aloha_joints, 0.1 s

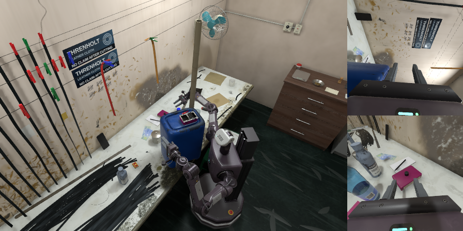R joints 53 109 -80 46 -6 74 -99, 321 -804 141, 85 20 -49, 23 -97 0, 46. L joints 103 36 -32 85 -65 12 6, 515 54 589, 45 -89 0, 0 0 100, 40. Torso joints 371. Base. Camera 570 982 1706, -9 -72 -69, -99 12 1
[1.799, 0.630, -0.552, 1.488, -1.135, 0.206, 0.111, 0.36, 0.919, 1.901, -1.393, 0.799, -0.109, 1.297, -1.722, 0.41, 0.371, 0.000, 0.000, 0.000]

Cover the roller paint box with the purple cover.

[1.798, 0.630, -0.552, 1.489, -1.135, 0.206, 0.111, 0.36, 0.920, 1.901, -1.394, 0.799, -0.109, 1.296, -1.723, 0.41, 0.371, 0.000, 0.000, 0.000]
